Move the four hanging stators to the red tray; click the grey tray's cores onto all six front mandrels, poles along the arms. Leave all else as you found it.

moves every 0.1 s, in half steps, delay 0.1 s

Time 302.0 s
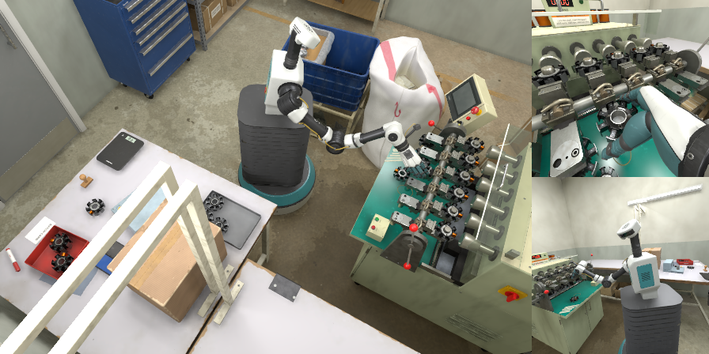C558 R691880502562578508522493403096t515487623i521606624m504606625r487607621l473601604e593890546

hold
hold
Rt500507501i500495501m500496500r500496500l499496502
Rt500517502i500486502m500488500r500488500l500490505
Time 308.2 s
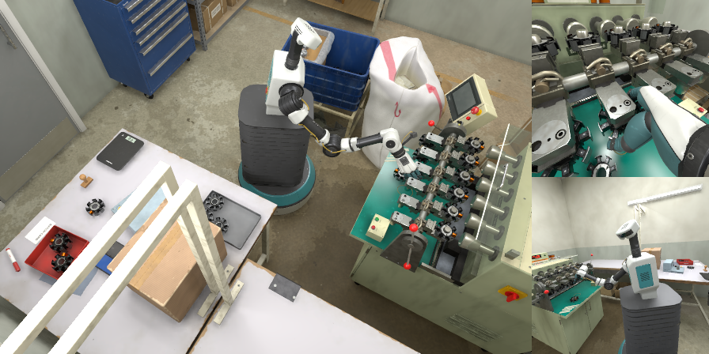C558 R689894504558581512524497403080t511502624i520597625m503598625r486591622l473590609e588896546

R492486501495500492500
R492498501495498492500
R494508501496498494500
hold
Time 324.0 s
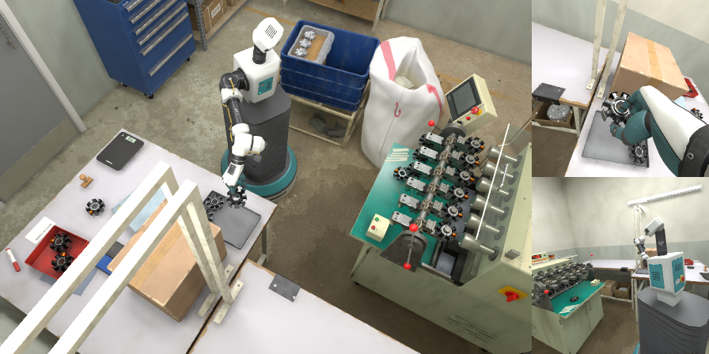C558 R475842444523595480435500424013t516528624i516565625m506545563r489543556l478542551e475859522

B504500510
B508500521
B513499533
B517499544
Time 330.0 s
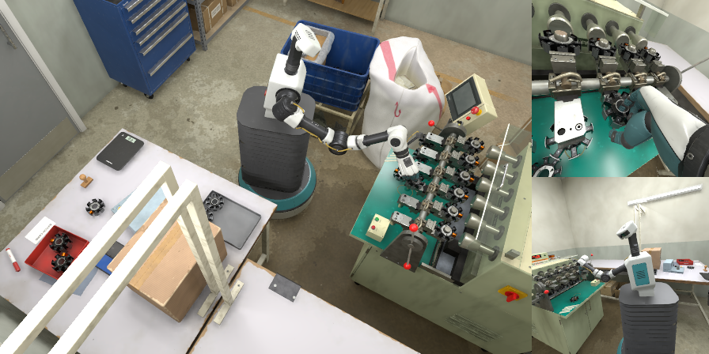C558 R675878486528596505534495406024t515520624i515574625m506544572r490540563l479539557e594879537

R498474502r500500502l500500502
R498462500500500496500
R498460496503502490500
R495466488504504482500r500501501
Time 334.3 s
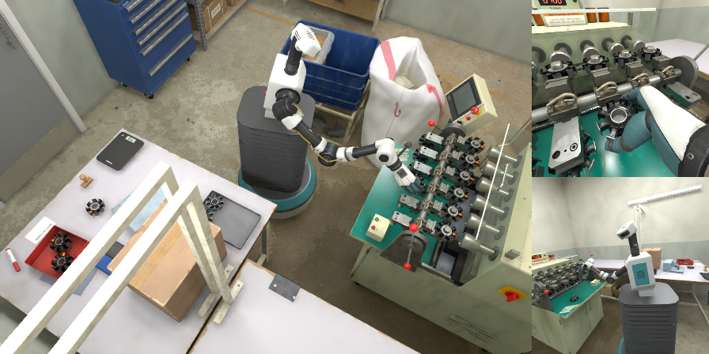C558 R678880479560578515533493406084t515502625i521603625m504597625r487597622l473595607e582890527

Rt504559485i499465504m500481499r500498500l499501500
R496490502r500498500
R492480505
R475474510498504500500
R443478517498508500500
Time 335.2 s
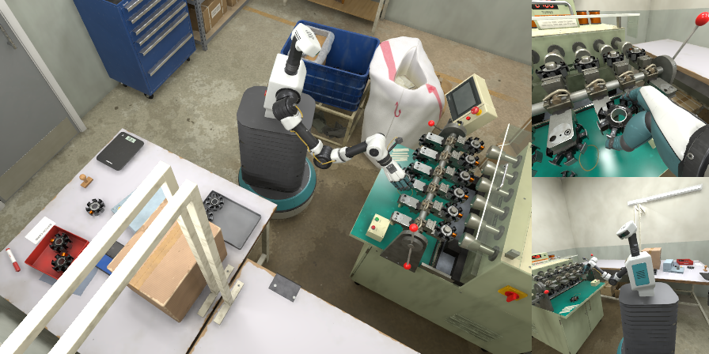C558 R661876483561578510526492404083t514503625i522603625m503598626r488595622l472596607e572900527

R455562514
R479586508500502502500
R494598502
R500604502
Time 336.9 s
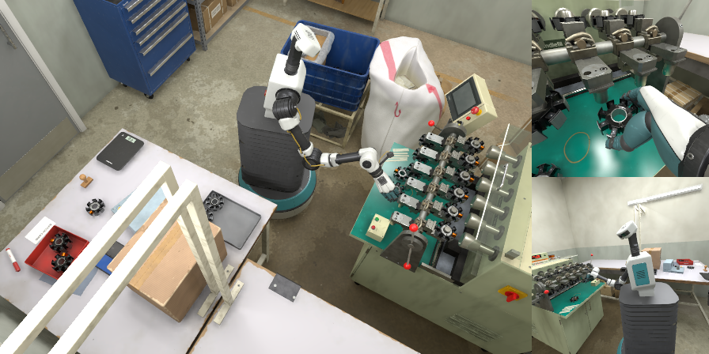C558 R665906483561578509523493403082t514503625i521602625m503598626r488595622l472596607e565908533

R544492494500502496500
R540492495500502496500
R534492497t506557485i497468503
R518486498500500498500
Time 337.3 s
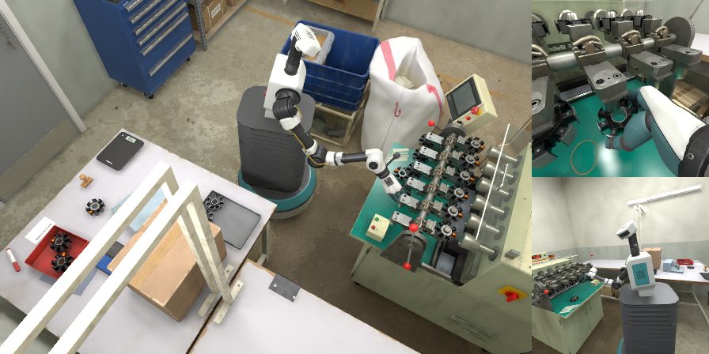C558 R674906481563577509523492403082t514503625i521602625m503598626r488595622l472596607e572904534

R506482499
R496478500
R496480502
R498480502
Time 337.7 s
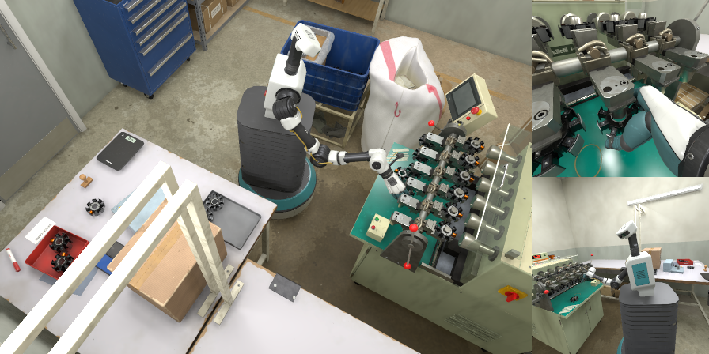C558 R675903481563577509523492403082t515503625i520602625m503598626r488595622l472596607e573902533

R498482502
R498484502
hold
hold
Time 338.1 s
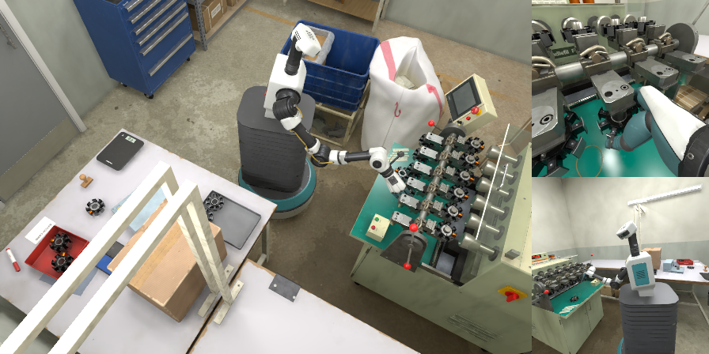C558 R676901481563577509523492403082t515503625i520602625m503598626r488595622l472596607e574902533

hold
R496484502
R496470502
R498458502t503557484i499468503m503479498
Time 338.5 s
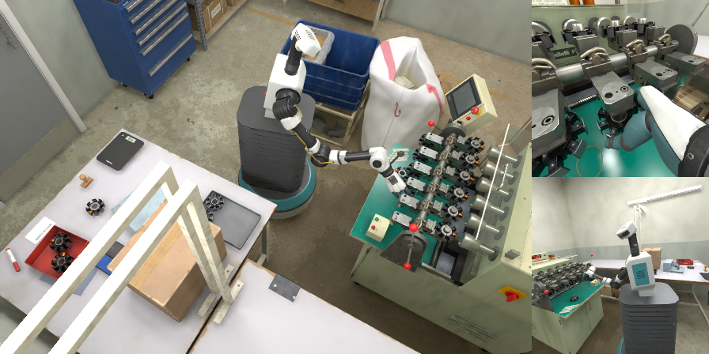C558 R676900481563577509523493403082t516503625i520602625m503598626r488595622l472596607e574901533

R496456502
R496460502502500502500
R498464502502500506500t503550489i498473503m502483499
R496464502502500506500t503542494i497479504m502485500
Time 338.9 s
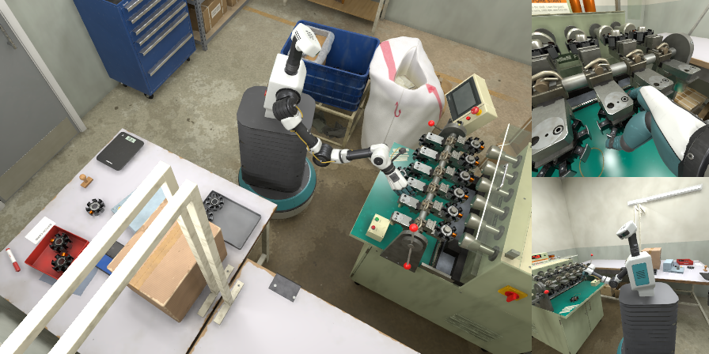C558 R676895481562578510523494403082t513503625i521602625m504598626r488595622l472596607e577899532

R496458502502500504500t504533497i498484503m502488500
R494458501t505524499i500487503m500490499r500497500
Rt505515500i501492502m500493499r500498500
Ri502498501r500498500
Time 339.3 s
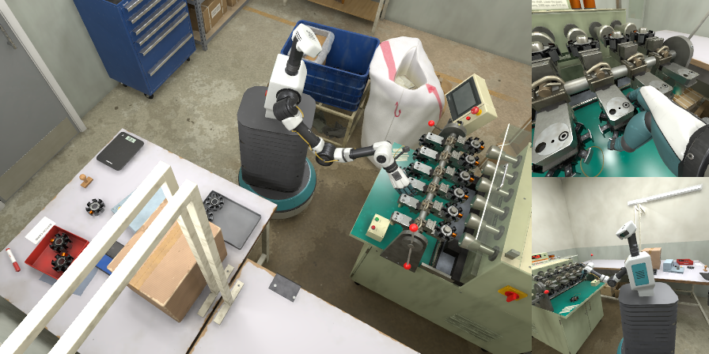C558 R676891481560579511523496403081t512502625i519599626m504599626r487595622l472596607e579896532

Rt504535497i501489503m500488500r500496500
Rt505555487i501478502m501481499r501495500
Rt506559484i501475502m501480499r501497500
Rt508558482i501475499m502481498r501491501l500498501
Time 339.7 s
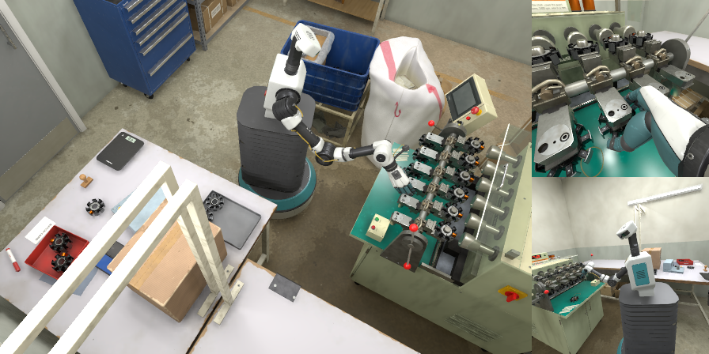C558 R675890481560579510522496403073t512506625i519592628m503596625r487595621l472596607e579896532

R502500498498498498500m502480498
R502508500495498492500
R502510500495498490500t507554484i501477500m501482498r500492500
R502510500t505547490i501482501m501485499r500494500
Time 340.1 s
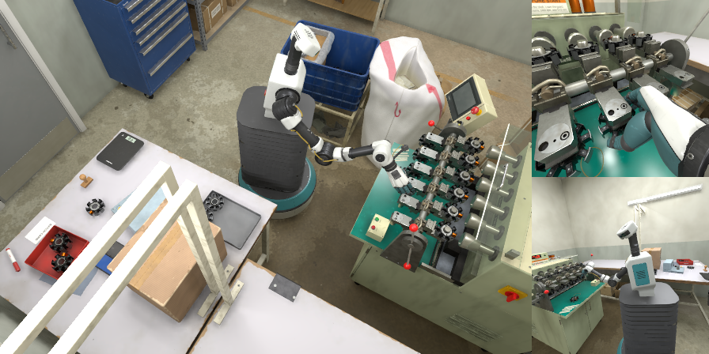C558 R675890481563577509522493403073t513506625i519592627m503595625r487594622l472594608e578898532

Rt503538494i501487501m501487500r500495500
Rt501530497i501493501m502490500
Rt500520499i501498500m502493500r500497500
Rt499511500i501504499m502496500r500498500
Rt500514500i501503500m502495500
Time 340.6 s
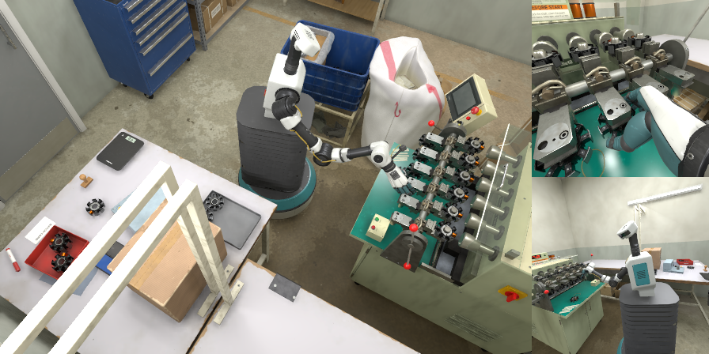C558 R675890481564576509522493403074t513504625i519591627m503595625r487594621l472594608e577898532

Rt502533497i501494501m501491500r501495501
Rt505553488i501481501m501485499r501492501
R502506502t506560482i501476499m501483498r501492500
R504516502m501482498
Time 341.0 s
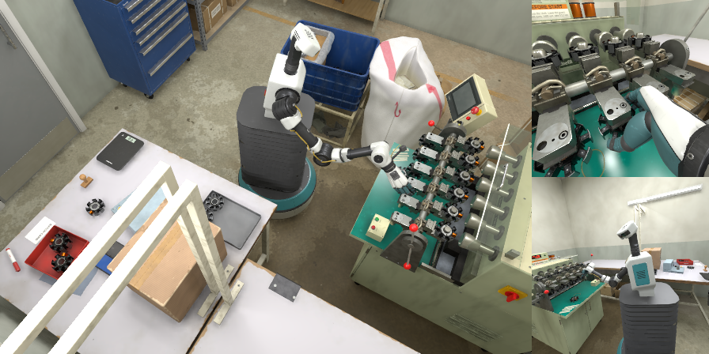C558 R675891481564576509522493403073t512504624i519590628m503595625r487593622l472594608e577898532

R504530502
R504542502m501481498r501491500
R504554500t505554485i500481499m502482498r501492501
R506566499t503546490i500486500m501484499r500493501
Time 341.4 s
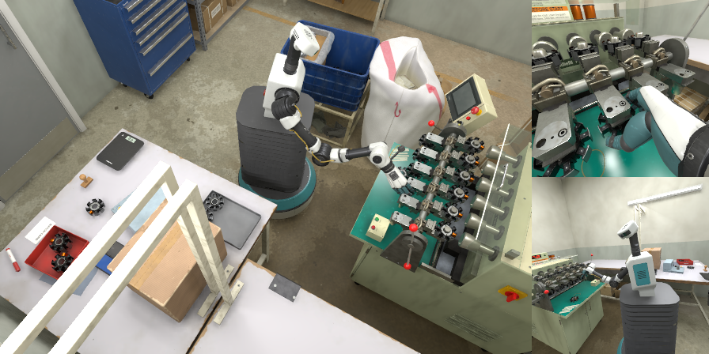C558 R674893481565575508522492403069t516506625i521586628m503596626r487594621l472594608e575900532

R508568497t502537494i499493500m501487499r500494501
R506544498t502527497i499509500m503489499r501496500
R494534504t498511499i500512500m503487499r502496501
R481516512t496501500i500515499m503489500r502497501
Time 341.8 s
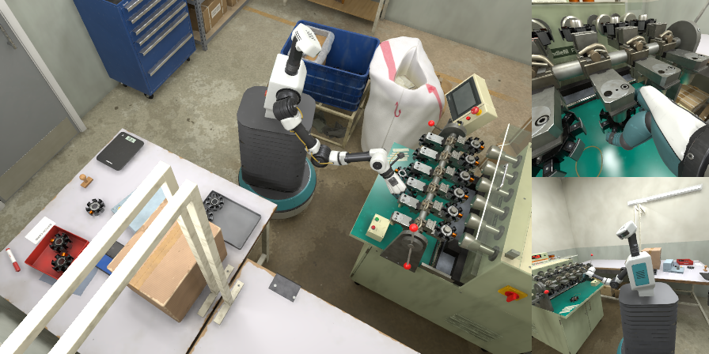C558 R676905480563577509523493403065t518512625i521582628m502601625r486599621l472594608e573903533

R471502510t496499500i500514499m503490500r502497501
R459498511t497499500
R451498512t501511499i500509499m502487500
R451502514t503531494i500486500m500488499r500496500l501498501
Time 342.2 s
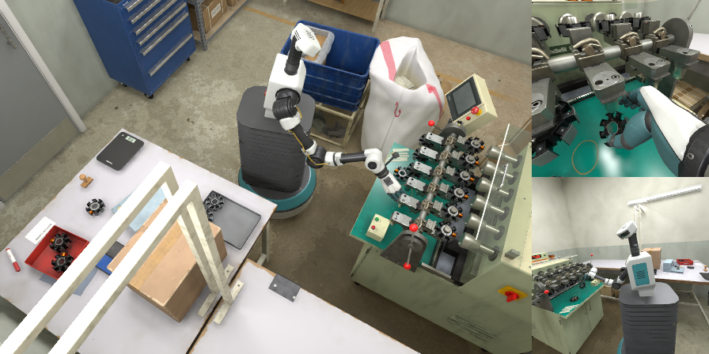C558 R669905483564576509523492403065t514512625i521594627m505591625r488597622l472594608e566907533

R461498511t505544486i500474498m500484498r500494500
R476498506t500482500i500501498m499501500r499494500
hold
hold
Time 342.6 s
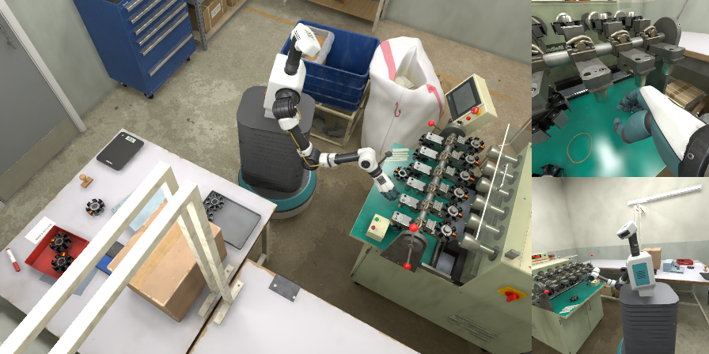C558 R663906484564576509523492403052t516519624i521585626m504586625r487590622l473592608e562910533

hold
R498496502
hold
hold
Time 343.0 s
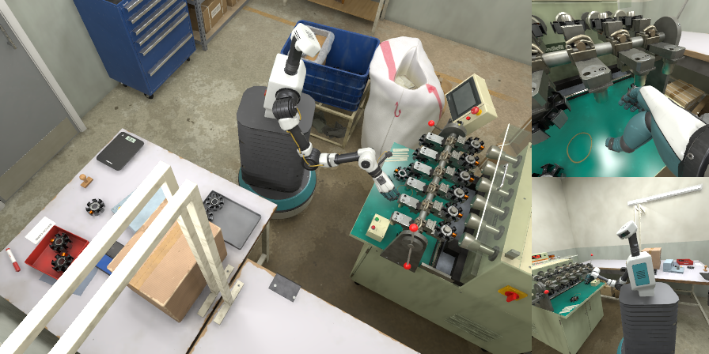C558 R663906484564577509523493403070t515504624i521589625m504589625r487590622l473592608e562910533

hold
hold
hold
hold
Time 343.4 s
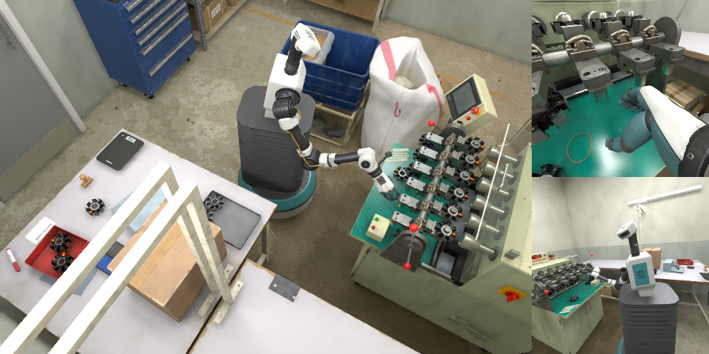C558 R663906484564577509523493403070t515504624i521589625m504589625r487590622l473592608e562910533

hold
hold
R485502509504498502500m500501500r500501500
R465510517510498505500t500488500i500512500m500513500r500512500l499510496
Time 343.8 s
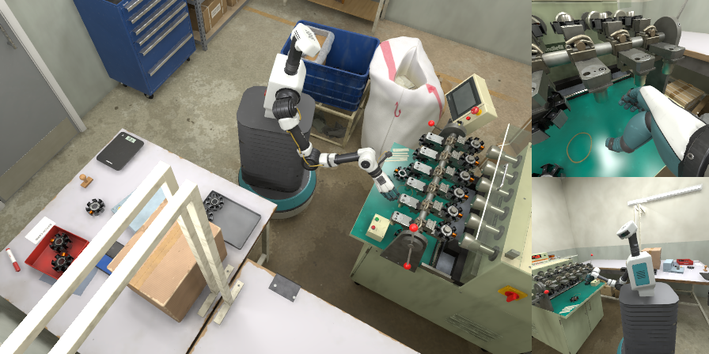C558 R663906484563577510523494403070t515504624i521589625m504589625r487590622l473592608e561910533

R442520527517496511500t500484499i500516499m500517500r500517500l500510495
R427526534521494514500l499510495
R415534539525490516500l500506497
R411536538527490516500l500503499
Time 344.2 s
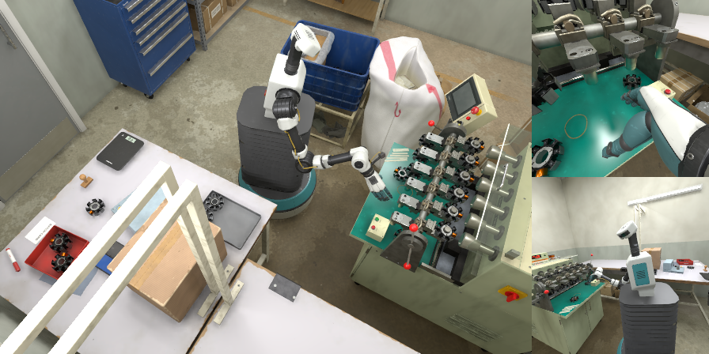C558 R649912490556579523527509404096t515488623i521605624m504605625r487607622l472604603e550913529

R408538530530488518500t500499500
R409540522528484518500
R408546510528480518500
R408550502528478518500
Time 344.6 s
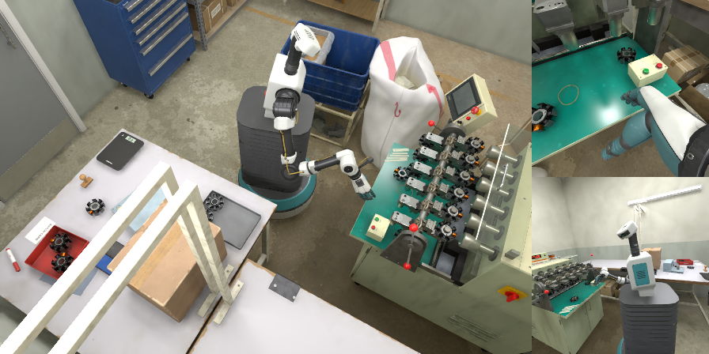C558 R631921495544579543534530411096t515487623i521605624m504606625r487607622l472604602e528909513

R409548494528476518500
R413548487528474518500
R416548483525474516500
R416550479525474516500
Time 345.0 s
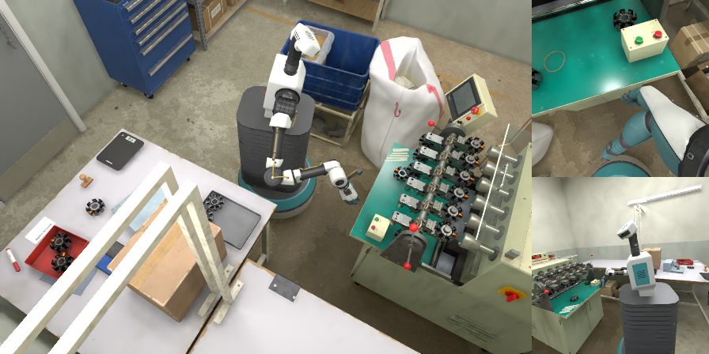C558 R612931494525574563543550425096t515487623i521605624m504606625r487607622l472604602e507884490

R414552477525474516500
R414550475525474516500
R416550477525474514500
R420546481523474514500
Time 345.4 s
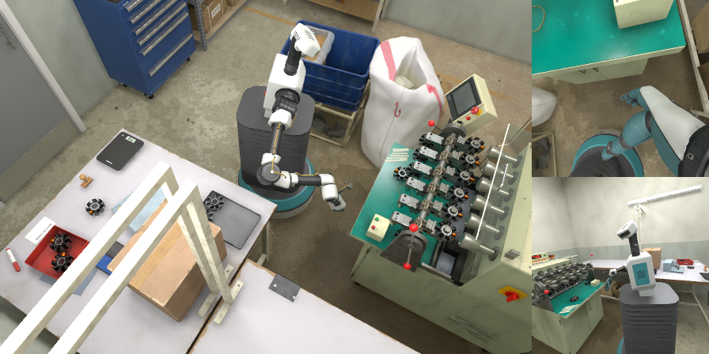C558 R595942490505563578549567443096t515487623i521605624m504606625r487607622l472604602e505865482

R437536489519480510500
R453526494515484509500
R474512498
R488502501502496502500
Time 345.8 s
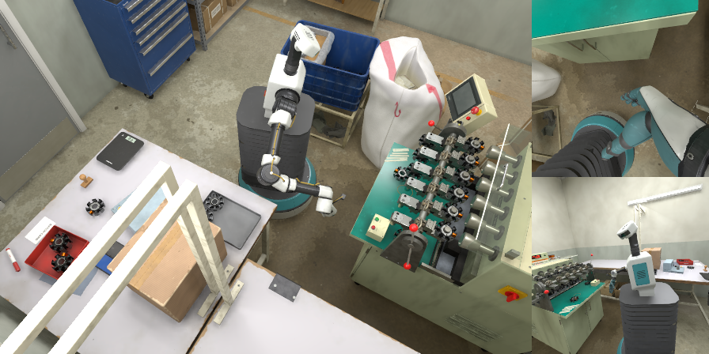C558 R585948488493554584550575457096t515488623i521605624m504606625r487607622l472604602e505871484

hold
hold
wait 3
R500498500
hold
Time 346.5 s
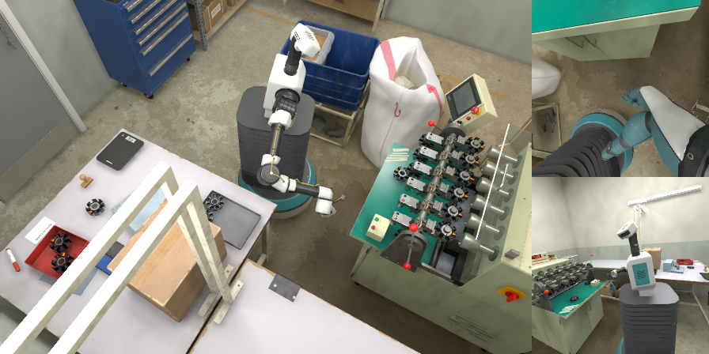C558 R584948488492554584550575457096t515488623i521605624m504606625r487607622l472604602e505871484

hold
hold
R505504518493498493500
R511514533487494483500
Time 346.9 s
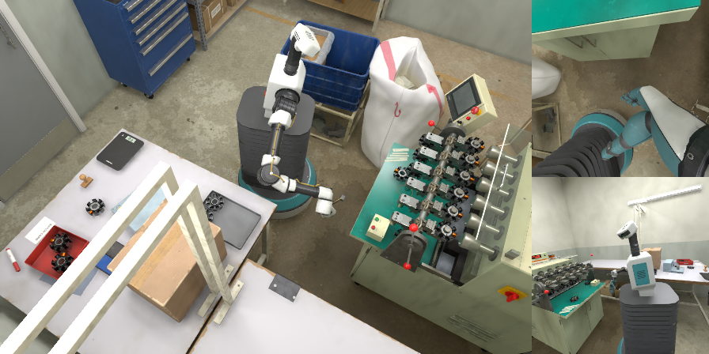C558 R584948488492554584550575457096t515488623i521605624m504606625r487607622l472604602e504871484

R514522551482492473500
R517526557479492470500
R519526561477492468500
R521522558477492466500
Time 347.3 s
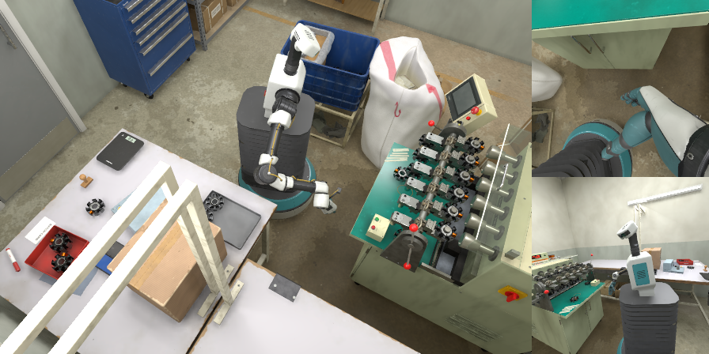C558 R588954497498565576565559451096t515488623i521605624m504606625r487607622l472604602e498875488

R523514554477494466500
R526504548477496466500
R529490540475500466500
R533476533475502466500
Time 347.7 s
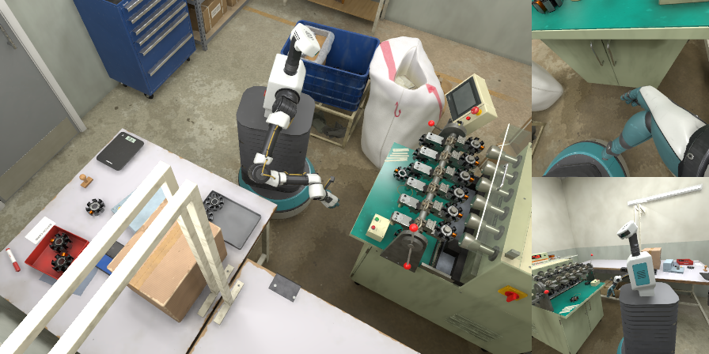C558 R593957506512575565578534447096t515488623i521605624m504606625r487607622l472604602e491887499

R534462523477508468500
R537450515477510468500
R541440509477512468500
R543436506477514468500
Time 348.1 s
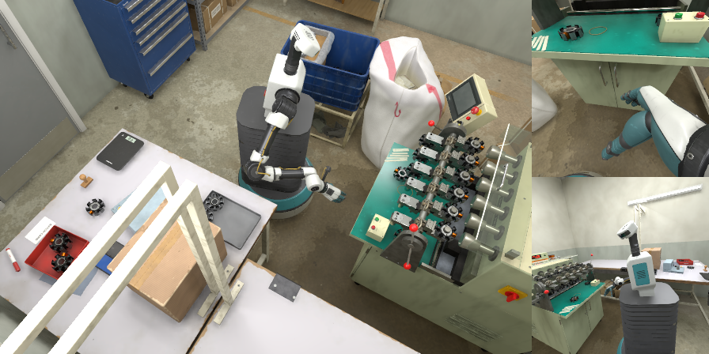C558 R601949510533580551579507439096t515488623i521605624m504606625r487607622l472604602e487895509

R545436504477514468500
R543436504477514468500
R536446503482512473500
R526458502486510479500
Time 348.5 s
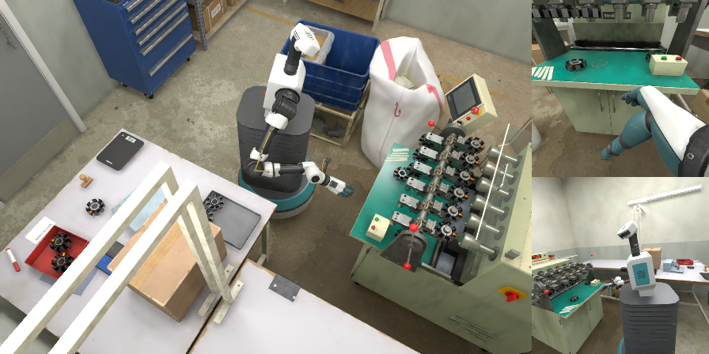C558 R610937510554577535572480433096t515488623i521605624m504606625r487607622l472604602e487904520

R516476503
hold
hold
hold
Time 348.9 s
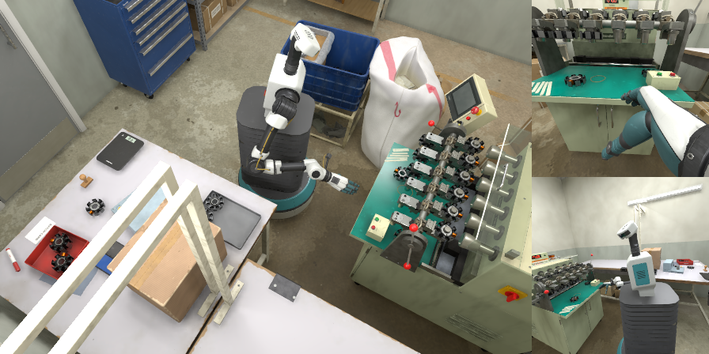C558 R614933510560574530568473432096t515488623i521605624m504606625r487607622l472604602e488906524

hold
hold
hold
R502498502
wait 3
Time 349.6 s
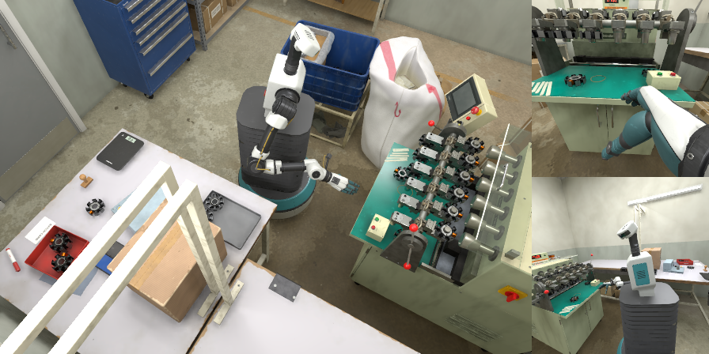C558 R614933510560574530568473432096t515488623i521605624m504606625r487607622l472604602e489907524

Rt505503501i501503499m500501500
Rt533524502i502513494m500508499r500503499l500501500
Rt556554489i504527484m501522495r499514494l497504497
Rt553580469i505532477m501536486r497524488l494507495
Rt516588453i504523481m501532484r496526485l491513489
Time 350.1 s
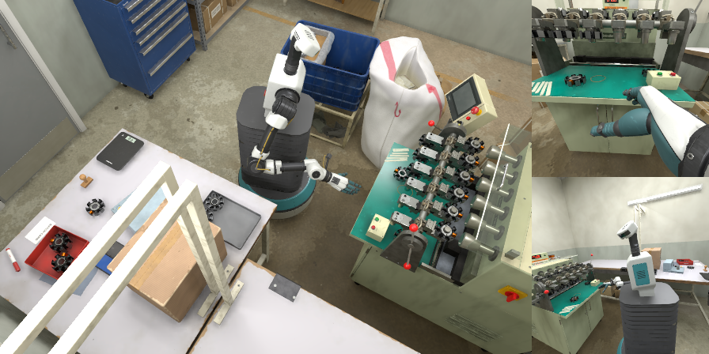C558 R614933510560574530568473432078t572536614i524629612m504629620r486621616l470606601e489907524

Rt487566461m500520487r496524482l491516486
Ri501505494m500512489r498514487l494511489
Rt490510494i499500500m500505495
Rt495494506i494480515m499482512r500492506l499500500
